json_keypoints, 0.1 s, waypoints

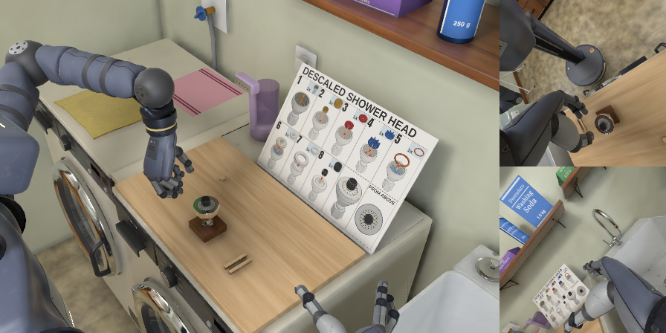R 457 -273 316, 50 86 -10, 86 -51 -7, 96, tips 15 -12 123, 21 106 124, 4 106 125, -13 107 122, -28 104 102. L 444 188 203, 58 -6 -82, 81 22 55, 33, tips 16 -23 124, 23 -71 126, 6 -71 125, -10 -41 66, -21 -40 59. Camera 89 -569 930, 44 63 -64, 82 -57 0
{"right": {"points": [397.2, -375.9, 327.2, 407.6, -243.3, 319.4, 507.2, -302.3, 311.8], "thumb": [15.0, -12.0, 123.1], "index": [21.1, 105.6, 124.2], "middle": [3.9, 106.3, 125.3], "ring": [-12.5, 106.7, 121.6], "little": [-28.1, 104.3, 102.2]}, "left": {"points": [374.9, 195.7, 300.8, 465.4, 193.9, 217.7, 422.3, 182.4, 188.2], "thumb": [15.6, -22.8, 124.3], "index": [23.5, -71.4, 125.5], "middle": [5.9, -71.2, 125.5], "ring": [-9.9, -40.7, 66.0], "little": [-21.4, -40.0, 58.8]}}

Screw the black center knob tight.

{"right": {"points": [397.3, -375.8, 326.7, 407.8, -243.2, 318.9, 507.3, -302.3, 311.2]}, "left": {"points": [345.7, 198.4, 300.1, 446.8, 195.9, 230.4, 408.7, 184.2, 195.6], "thumb": [15.6, -22.7, 124.3], "index": [23.5, -71.5, 125.5], "ring": [-9.9, -40.8, 66.4], "little": [-21.4, -39.0, 59.8]}}
